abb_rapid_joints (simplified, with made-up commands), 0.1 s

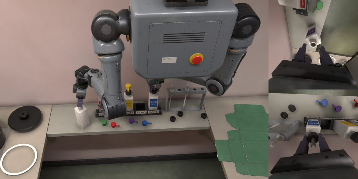R joints 2 4 -44 83 -6 -77 39, 344 -1 196, 9 2 -100, -19 98 0, 35. L joints -20 -3 18 102 35 -76 37, 261 432 217, 0 21 -98, -100 1 0, 47. Torso joints 764. Base. Camera -805 222 1336, 71 -6 -70, -8 -100 1
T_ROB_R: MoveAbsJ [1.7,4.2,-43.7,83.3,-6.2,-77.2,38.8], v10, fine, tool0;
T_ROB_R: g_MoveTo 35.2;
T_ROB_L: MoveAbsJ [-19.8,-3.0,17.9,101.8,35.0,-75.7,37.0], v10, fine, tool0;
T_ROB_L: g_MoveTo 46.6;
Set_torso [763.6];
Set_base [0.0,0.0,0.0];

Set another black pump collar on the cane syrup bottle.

T_ROB_R: MoveAbsJ [1.5,2.3,-46.3,81.8,9.6,-78.7,53.3], v150, fine, tool0;
T_ROB_R: g_MoveTo 0.3;
T_ROB_L: MoveAbsJ [-19.9,-3.0,18.0,101.9,35.0,-75.7,36.9], v10, fine, tool0;
Set_base [0.0,-0.1,0.0];
